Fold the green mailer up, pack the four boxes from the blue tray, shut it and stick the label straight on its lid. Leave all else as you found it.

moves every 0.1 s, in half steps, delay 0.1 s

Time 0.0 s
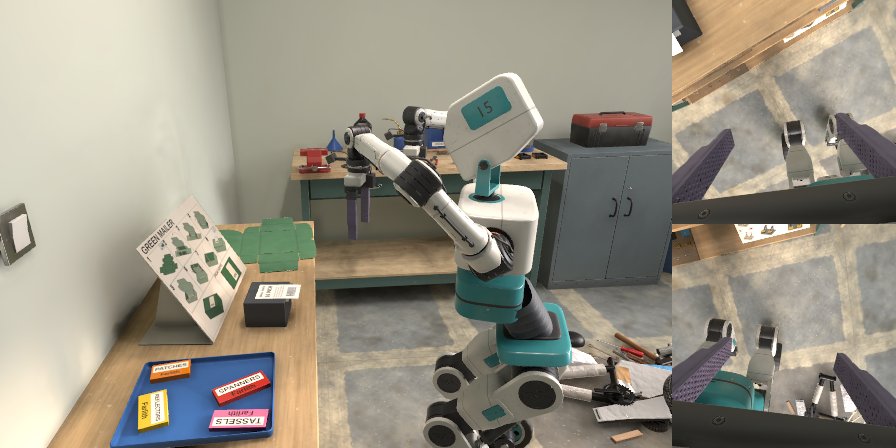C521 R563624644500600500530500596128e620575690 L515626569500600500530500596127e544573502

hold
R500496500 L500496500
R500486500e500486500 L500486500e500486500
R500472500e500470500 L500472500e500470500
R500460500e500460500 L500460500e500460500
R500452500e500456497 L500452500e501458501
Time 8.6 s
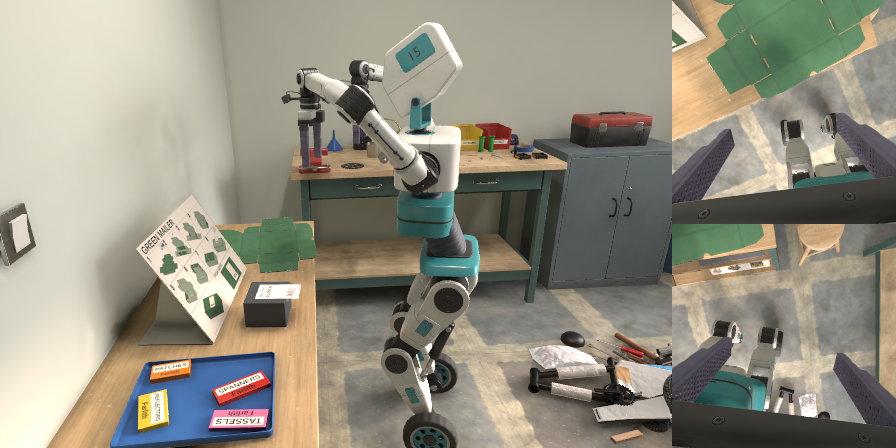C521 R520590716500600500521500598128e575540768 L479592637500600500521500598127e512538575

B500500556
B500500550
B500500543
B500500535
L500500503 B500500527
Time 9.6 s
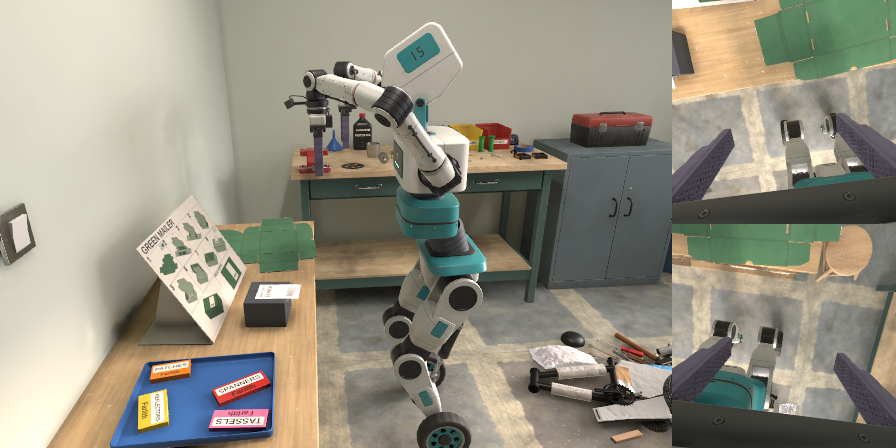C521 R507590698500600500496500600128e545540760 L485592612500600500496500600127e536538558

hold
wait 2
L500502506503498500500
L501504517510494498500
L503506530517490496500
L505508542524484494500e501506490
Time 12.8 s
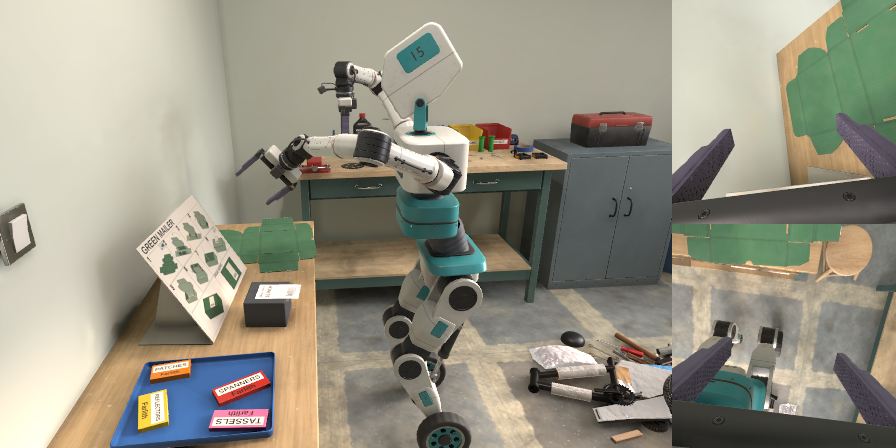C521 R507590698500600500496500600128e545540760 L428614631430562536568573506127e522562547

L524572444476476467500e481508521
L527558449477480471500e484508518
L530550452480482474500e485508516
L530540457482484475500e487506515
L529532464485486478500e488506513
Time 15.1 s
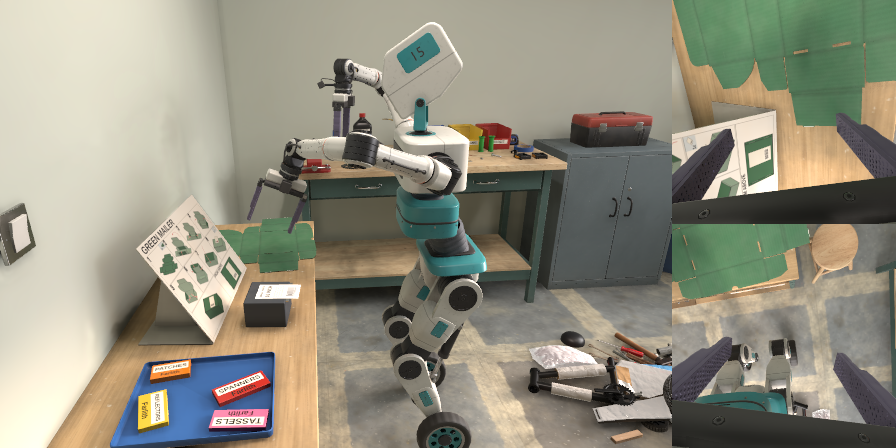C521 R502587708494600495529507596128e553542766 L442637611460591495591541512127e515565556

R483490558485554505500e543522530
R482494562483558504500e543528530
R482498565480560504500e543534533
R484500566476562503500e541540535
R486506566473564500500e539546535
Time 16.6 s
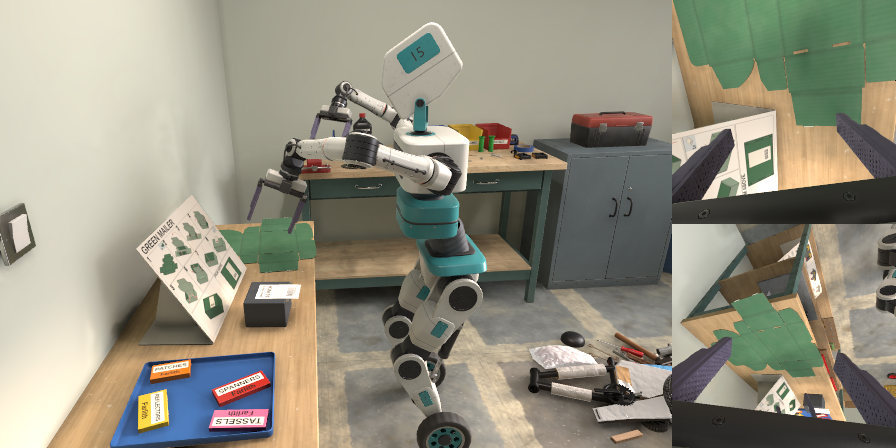C521 R484603746468580450589506454128e570586789 L442637611460591495591541512127e515565555

R429566474481506494500e442560493 Le500500500
R424570464487498496500e437552489
R422568452493492502500e430542482
R423570445497490503500e431532478
R427568437502488504500e429520474
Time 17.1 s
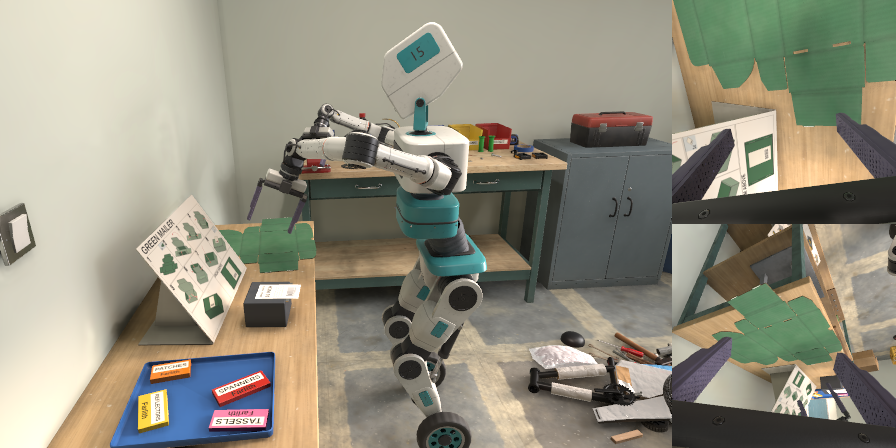C521 R465621738471572437587493452128e553601787 L442637611460591494591541512127e515565556

R431564433507486504500e426512468
R435558431512486505500e427506464
R440554432516484506500e430494461
R444548436519484509500e436484461
R448542445522484512500e440482459
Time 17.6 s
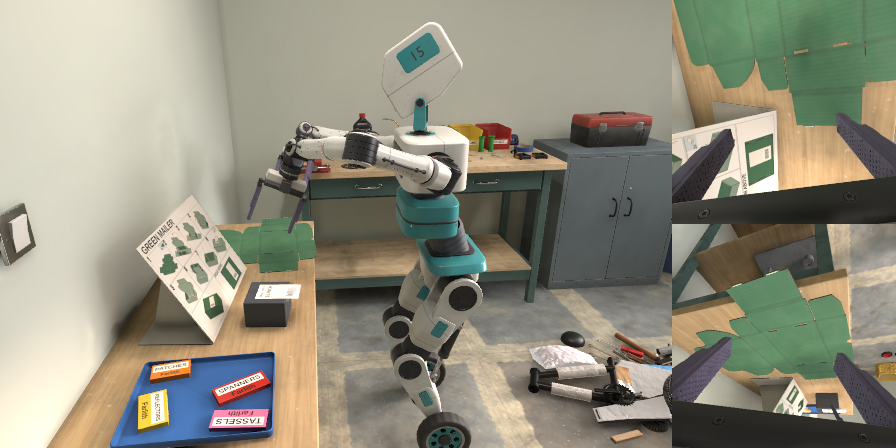C521 R446638719478576439593498464128e532604777 L442637611460591494590541512127e515565556

R451536450526484513500e442478456
R451530459528484514500e448472456
R453522468528484514500e451464456
R456516477529486513500e460462458
R457508485529488515500e467460459
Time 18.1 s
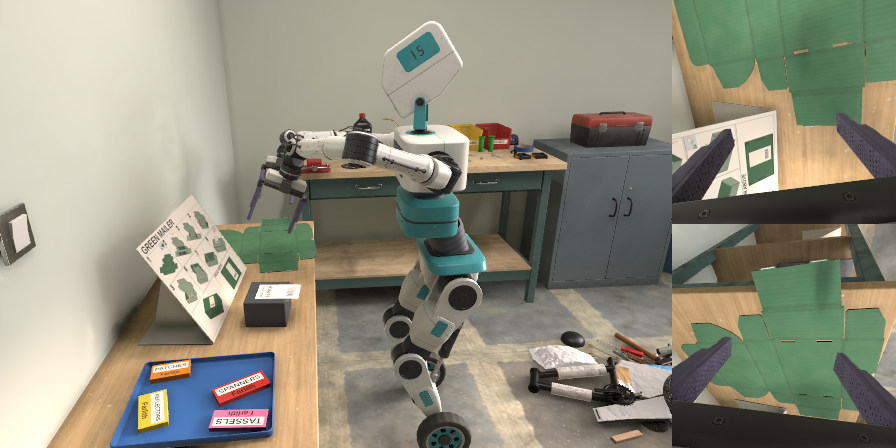C521 R432648707478587455597515481128e516597765 L442637611460591494591541512127e515565556

R457502491529488515500e471462460
R459496498528490514500e475462462
R460490502526490516500e480462466
R463486505525492514500e486464468
R468486509523492513500e486472471
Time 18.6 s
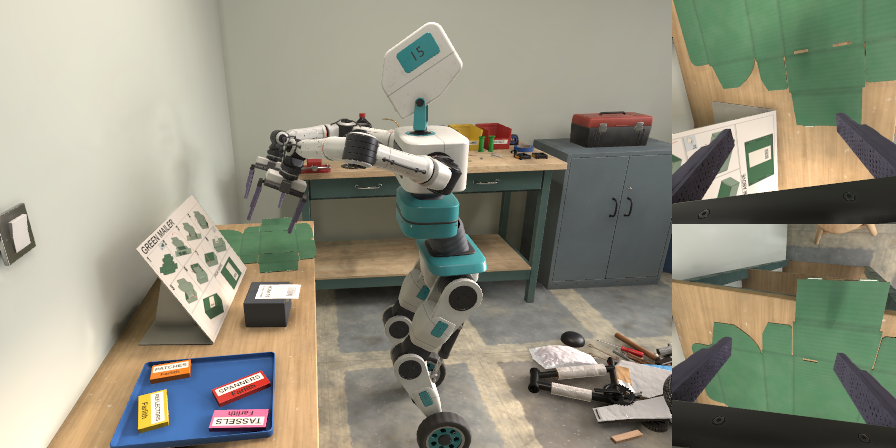C521 R421648705470592477595531498128e508586754 L442637611460591494591541512127e515565556

R471482509519494512500e492470476
R474484508516496509500e493474478
R479484508515496508500e495482482
R485488505512496508500e495486488
R489490503507498504500
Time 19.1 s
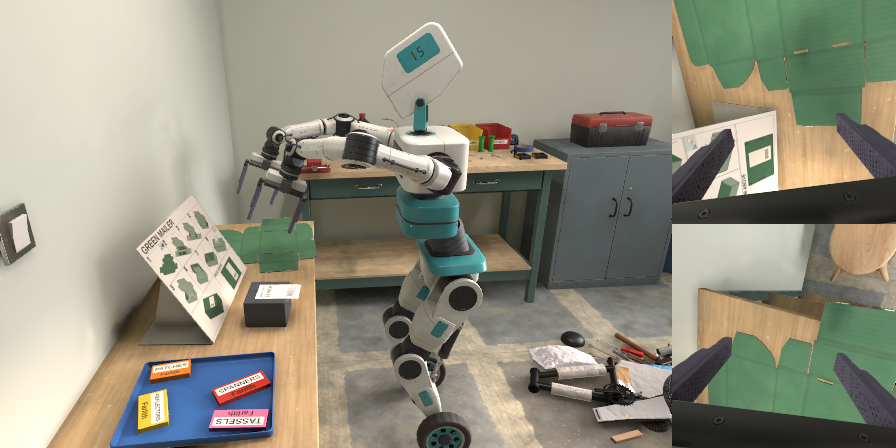C521 R413644707462592492592539510128e505579747 L442637611460591495591541512127e515565556

R495494503503500503500
R499498501501500501500
hold
R500500500
hold
R500504500500500500468 L496504499500500500468
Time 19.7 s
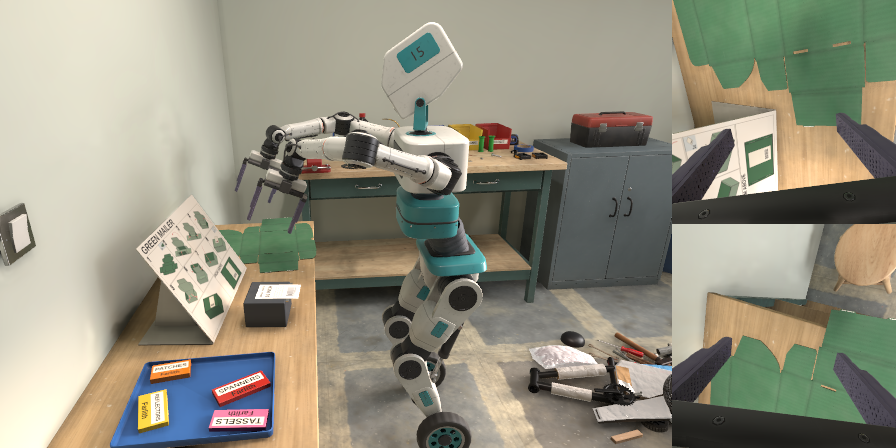C521 R411642708460591495591541512128e505578746 L442637611460591495591541512127e515565556

R500520500 L482524500
R500536500500500500460 L466544499500500500460
R500542500500500500460 L460552499500500500460
R500540500500500500460 L460552496500500500460
R500538500500500500460 L462550498500500500460
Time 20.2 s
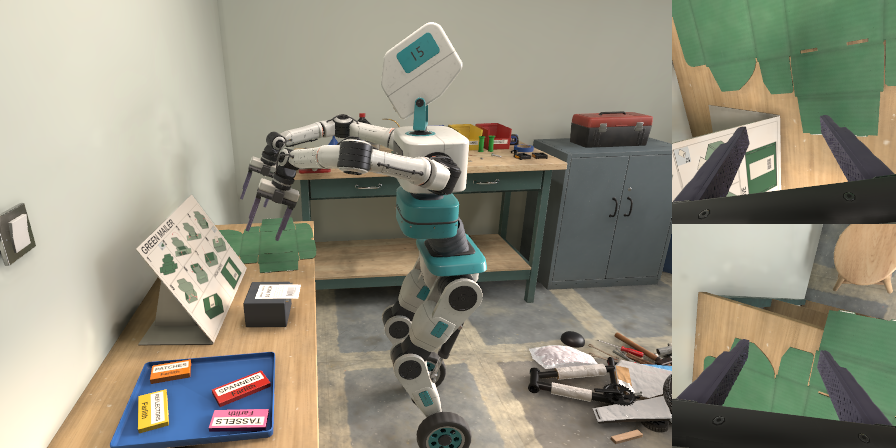C521 R411650708460591495591541512076e505581747 L435647610460592495591540512078e512570558

R500540500500500500460 L460550496501500501460
R500540500500500500460 L460552499501500501460
R500536500500500500474 L464546498499500501469
R500520500 L479526500
hold
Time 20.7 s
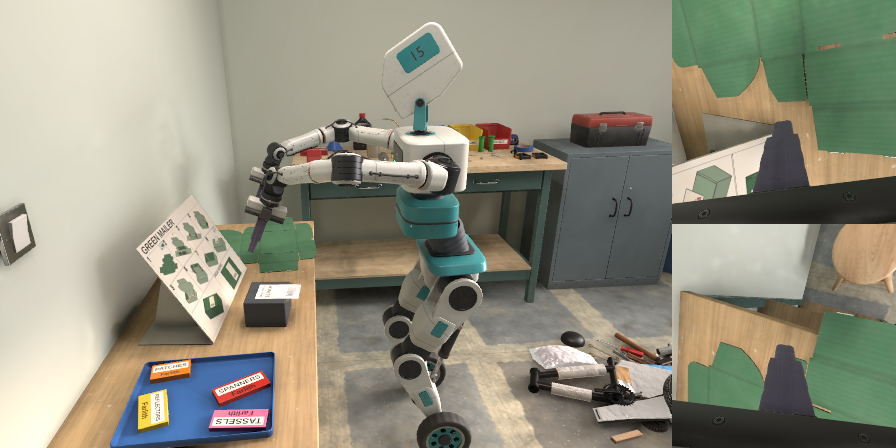C521 R411660708460591495591540512000e504585746 L425660610460592494591540512000e506580564

L500498500501500501500
hold
R500506500 L500506500
R500530500 L503530500e496508504
R501550499500498500500 L504550498e496514504
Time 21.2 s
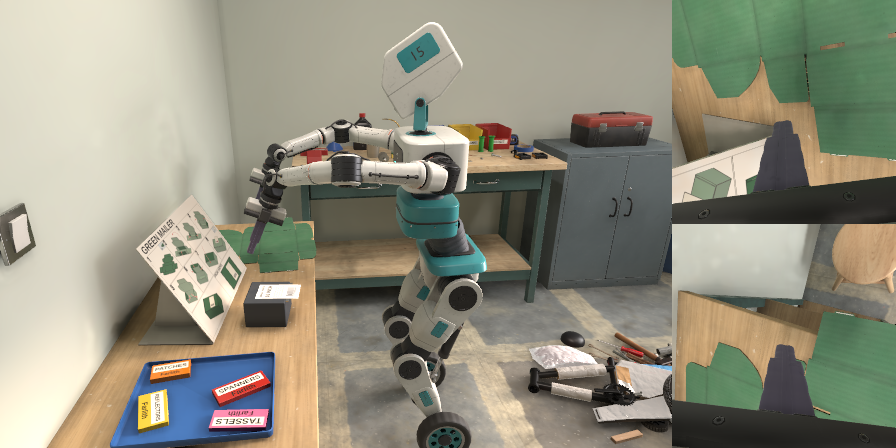C521 R411661708460591495591541512000e504586746 L425661610460591495590541512000e506581564

R501550499 L503548500e495522503
R500538500 L501538501e496522502
R500528500 L500528500e497514503
R500520500 L500522500
R500512500 L500510500
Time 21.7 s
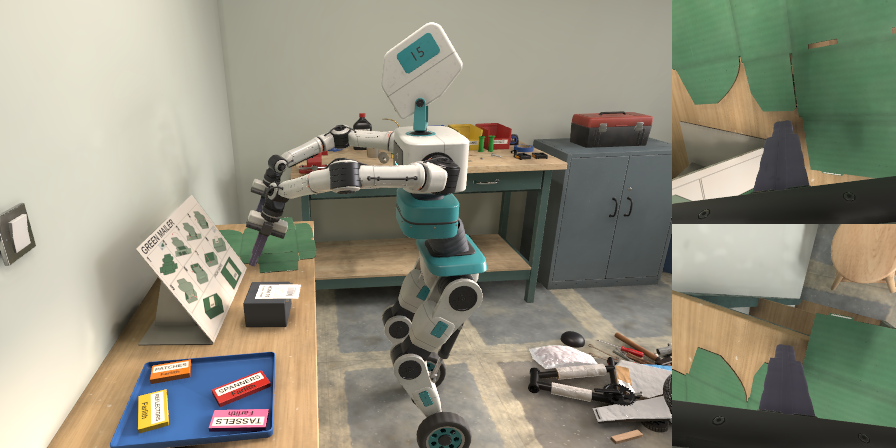C521 R412672708460591495590541513000e503591746 L425672610460591495591541512000e505585565

L501504499
hold
hold
R512506492 L507504507
R525506485500500497500 L515504513
R546506479500502492500e505482507 L532504510501502493500
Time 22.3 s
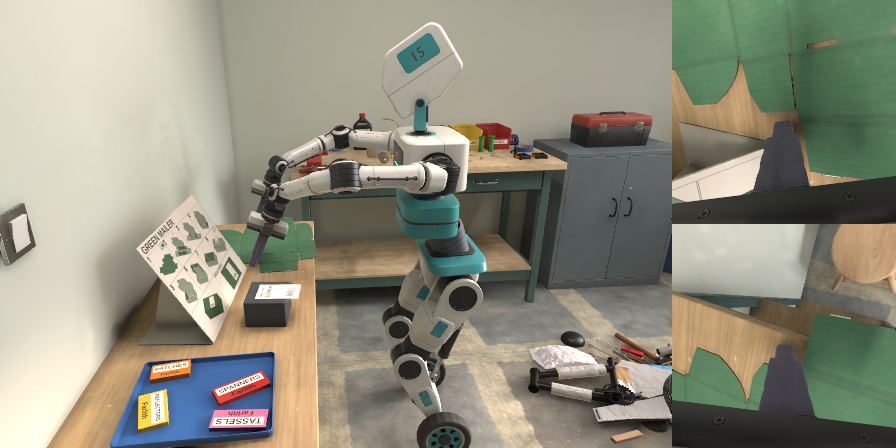C521 R412672707459591495590541513000e503591746 L425672610459591495590541512000e505586565

R563506481501504484500 L544506499502504486500
R570506485502504480500 L550506489503504481500
R570508485503504479500 L554506484503504479500
R573508485503506476500 L557506481503506476500
R577508483503506473500 L560508478501506474500e509494481
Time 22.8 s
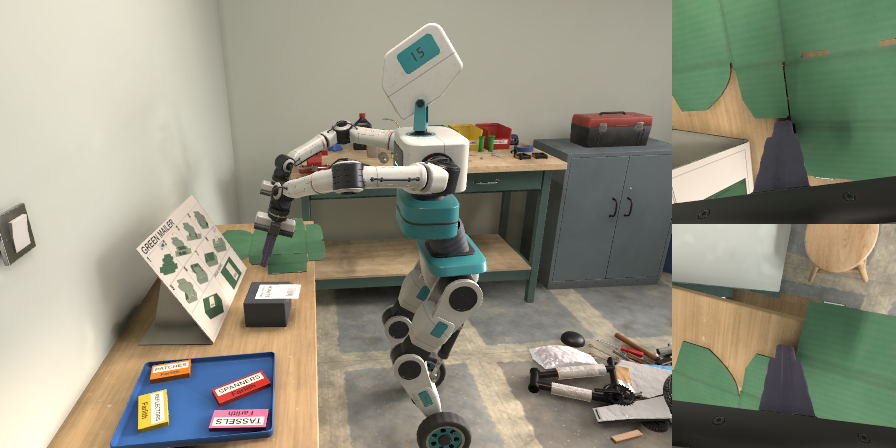C521 R427672703470595497595530510000e505587748 L436673609469595497595531510000e507585560

R581510482501506472500 L563508478501506472500
R577510483503504473500 L561508480501506472500
R552510490503502481500 L539506487500504482500
hold
R508510500500500494500
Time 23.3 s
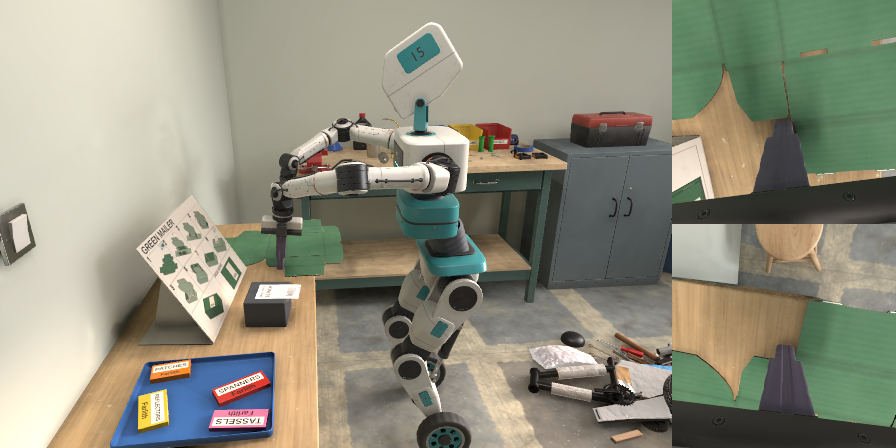C521 R444673699489599499599511506000e505585748 L450673605490599500599510505000e509584556

hold
hold
hold
R507480490497500495510 L507468507500500506510
R511456475491500489519 L516436515499500513513
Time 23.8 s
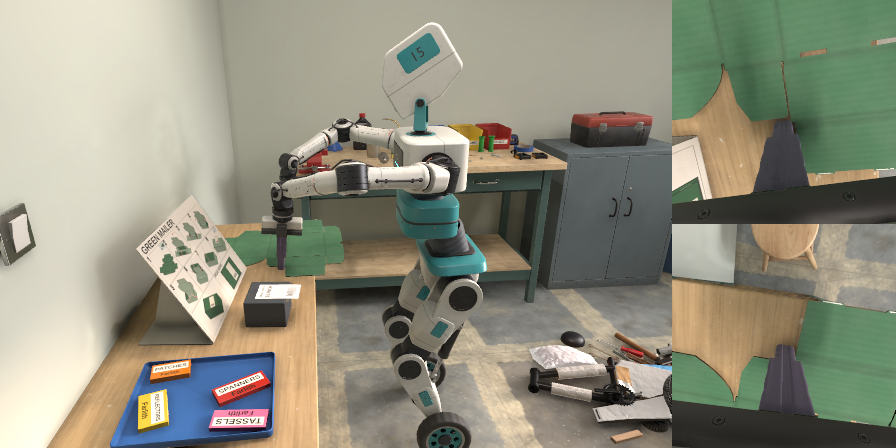C521 R445673698491600499599510506000e505585748 L450673604491600500599509505000e509584556

R520458445484500491500 L539442532499500516500
R534484417477500493533 L566476546499500513523e515464489
R539498406473498494500 L576494550499500513500
R539496406471498496528 L579494552499500513517
R539496406470500495500 L581494551499500510500
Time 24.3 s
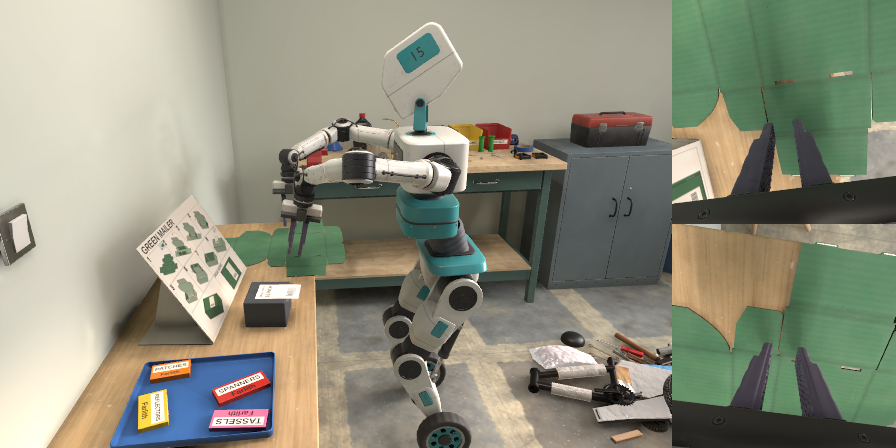C521 R452666682498598482600503505033e504585747 L464663613478598499597522505022e514575551

R538498407470500495509e497514497 L579494552499500510511
R534508417474500496500e494520492 L579496552501498511500
R528518433481500497500e495524493 L579496552501500511510
R516534464489500498500 L581494551499500510500
R505540488 L576498550498500511506e474484571
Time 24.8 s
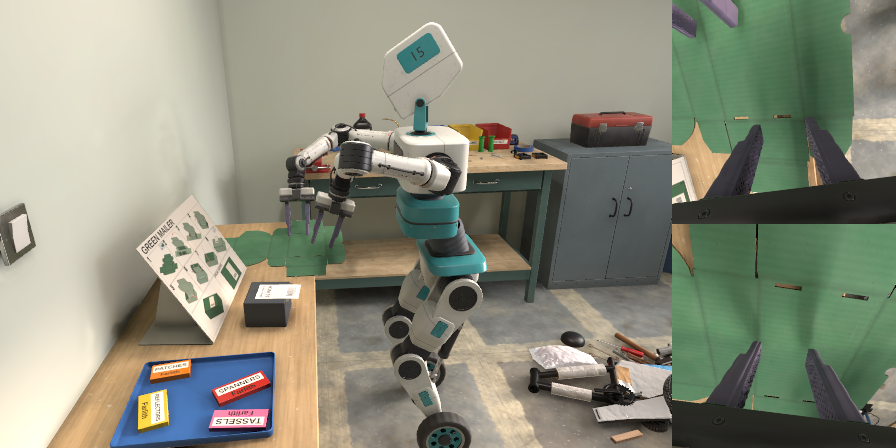C521 R461668659502591460600500505056e503590746 L486662628466594499594534505054e511570559

R500528500 L560520541499500513500e473498578
R499514501 L537542531499500516500
L511562515499500516500
L490568505501500514500
L474538499
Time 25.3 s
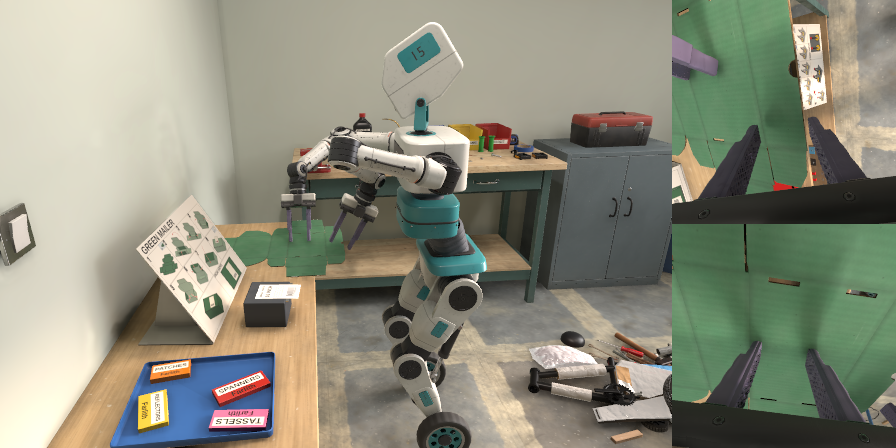C521 R462671657502590457600500505056e503593745 L499669637453588497588547504060e504573579

L467500497500500503497
L473470497500500497500
L480458498500500492500
L474458499502500483500
L469468499506500476483e523474445
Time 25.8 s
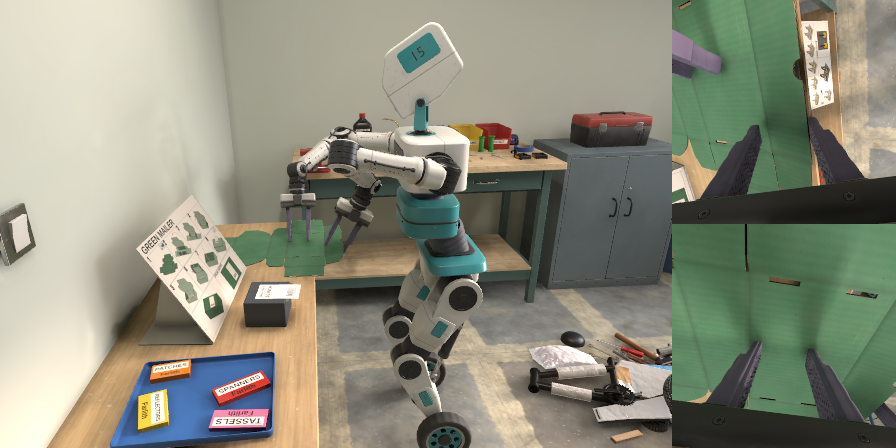C521 R461671657502590457600500505055e503593745 L494669636453588497588547504058e504573576

L467478500510502471500e521488444
R509514502501498499500 L468486503514502470489e517506448
L470494503515502468500
R509516502 L476498500514500470482
L486502501513500471500
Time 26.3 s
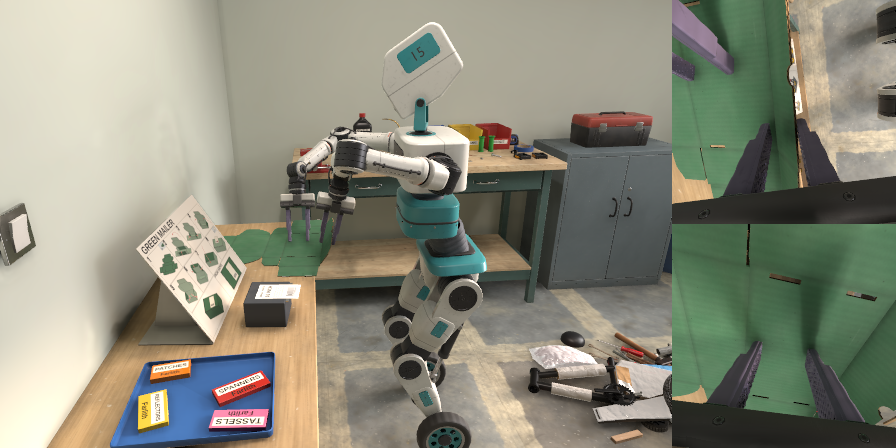C521 R461671657501590457600501505055e503593745 L488664636480598506598519505031e509572563

L494504500514500472500
L497502500509500484500
L496500499504500496500
hold
L497500500500500500493
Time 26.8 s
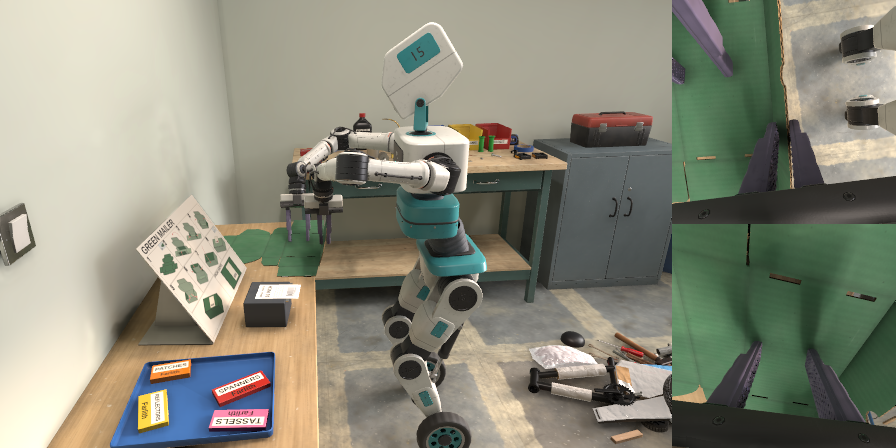C521 R461671657501590457600501505055e503593745 L486665636499599514600500505014e509578558

L497500500500500500493
L497500500500500500486
hold
hold
hold
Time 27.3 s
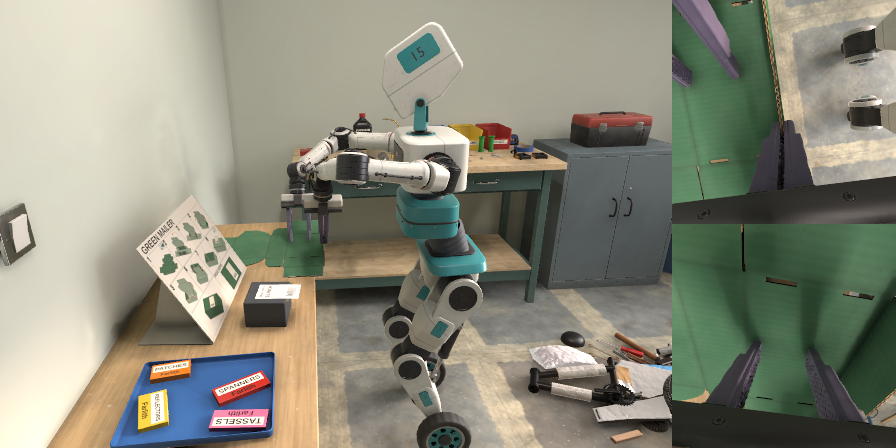C521 R462671657502590457600500505056e503593745 L486664637498599515600501504002e509578558

hold
hold
R503472524503502500500
R502436545501502499487
R484434566496502502500
R465464584493502499473 L504506498497498500500
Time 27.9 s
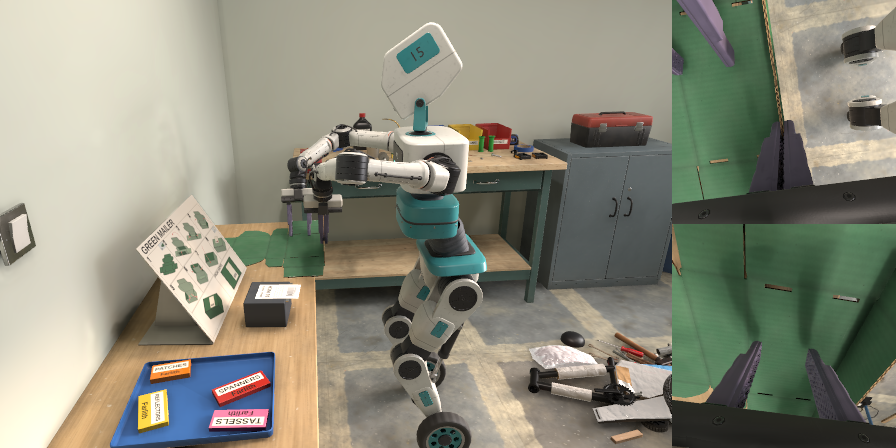C521 R462665661502590457600500504056e505590750 L486664637498599515600501504002e510578558

R454486593490500499500 L505514497496498513500
R448498593490500499460 L508522497497498527500
R448500593490500499477 L511524497495500533500e500480508
R447502592490500499484 L510522498497500530500e497484516
R448508591490500499500 L507516498499500516500
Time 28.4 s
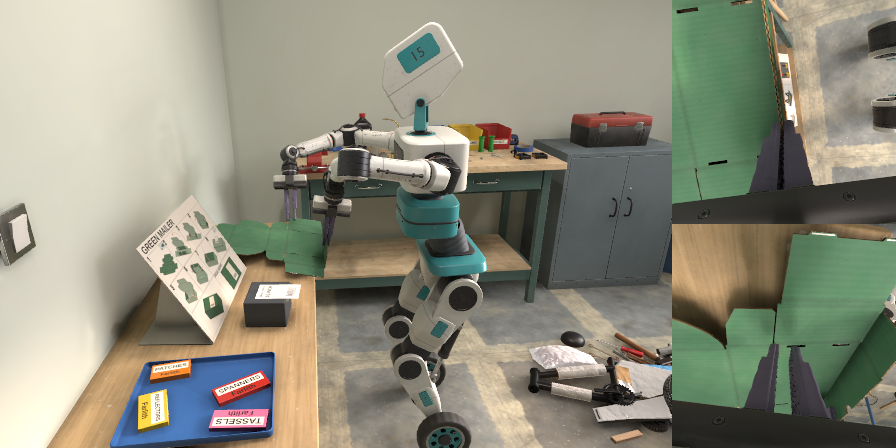C521 R451660686502586449600500504014e512594760 L487667637479597514598521505002e511574558

R453520582490500499500 L504512498499500501500
R468548547487500499500
R486568509486500501500
R498550482 L501508499
R501516466
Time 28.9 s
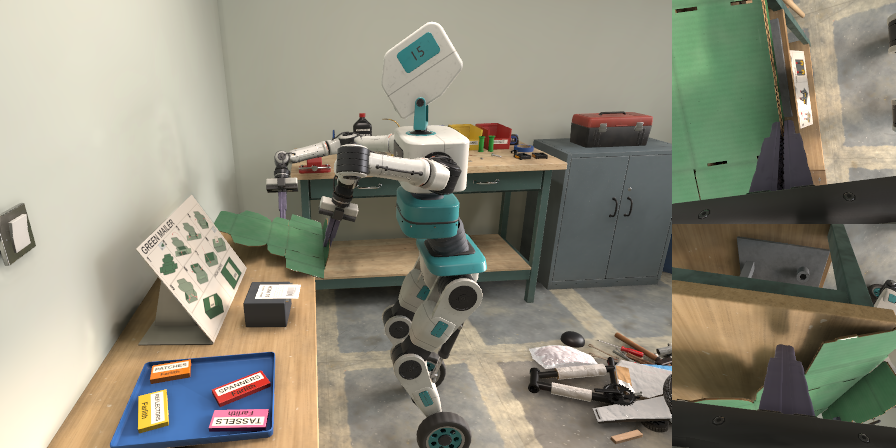C521 R441669702503579439600500504000e512603759 L488668637471595513596529505002e510573559

R502502459
R501500463e490492491 L501506499500500494500
R500496470 L497500497500500482500
R500490476 L493494496501500469500
R500482479513500501500 L489488498501498463500
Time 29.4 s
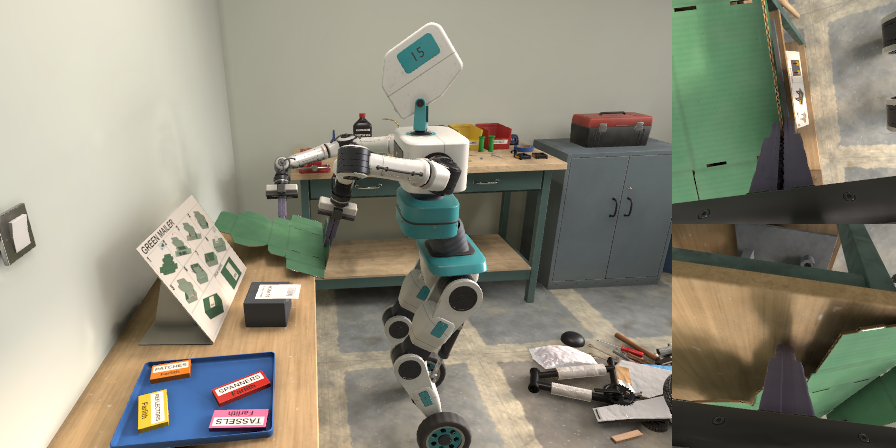C521 R442671693503579439600500504000e510603757 L488667636476596513597523505002e510574558

R501474474526500501500 L489488501500498467500
R503472470531500501500 L493492502500500482500
R503478473534500501500
R500482476537500501500
R500486476537500501500 L499502501499500499500
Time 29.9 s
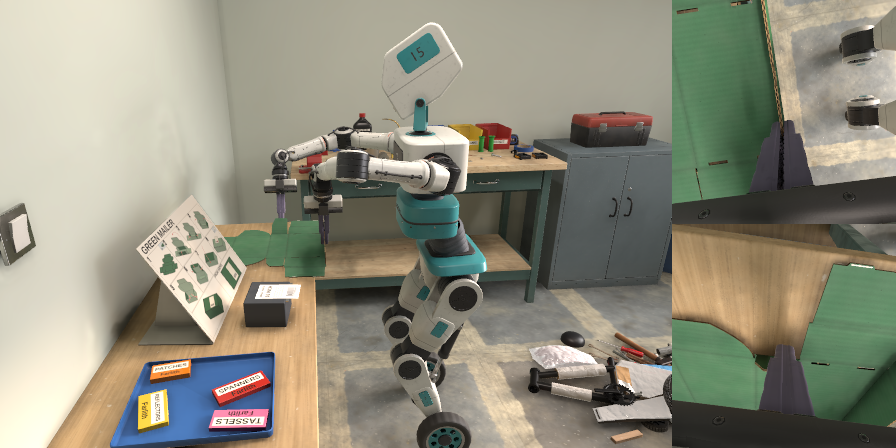C521 R442665686501591458600500504000e506593751 L486664636499599515600500505002e510576558

R500490473537500501500
R501494469537500501500
R501502463536500502500 L501504501
R501508460531500501500
R502522459518500500500
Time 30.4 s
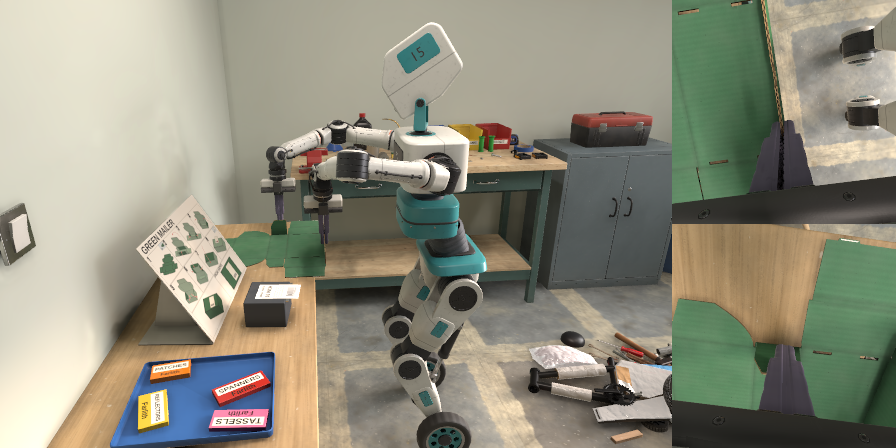C521 R442662678500600492600500504000e499584732 L486664636499599515600500505002e510576558

R502534456
R503544467
R503536479499498501510
R512486489497500500507
R525432499497500500526e508452526
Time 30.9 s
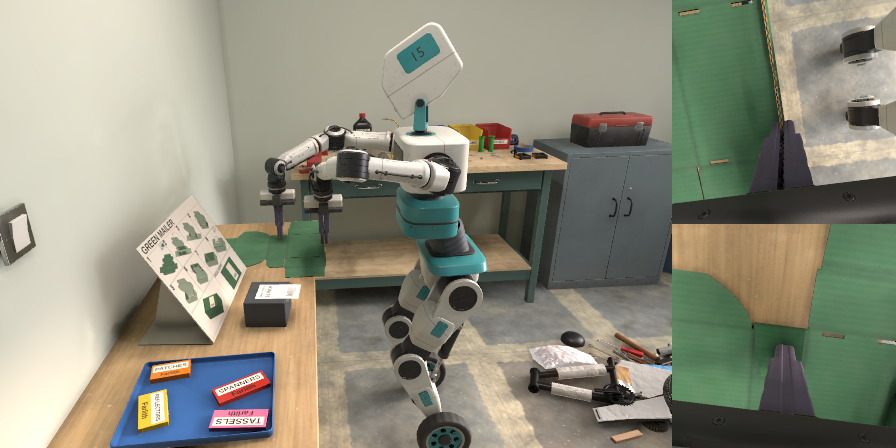C521 R443671669500600500600500504000e496588720 L486664636499599515600500505002e510576558

R547418507493500499500e519440557
R570436515489500498526
R585460528489500498500
R588478539493500499519
R589490545494500497500
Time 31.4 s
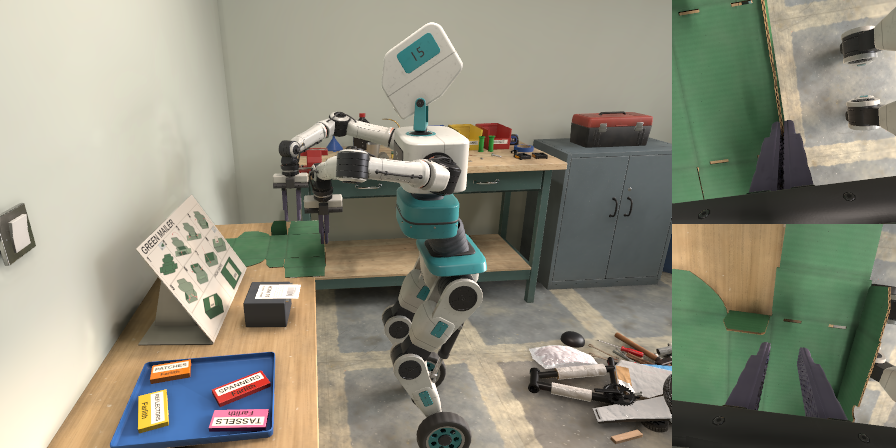C521 R458654672500600493600501504036e502576736 L486664636499599515600500505002e510576558

R590498549496500496508
R591502552496500496500e548494578
R589502551496500499507e554496575
R589502551497500497500e558504573
R585508549497500497504e557510565
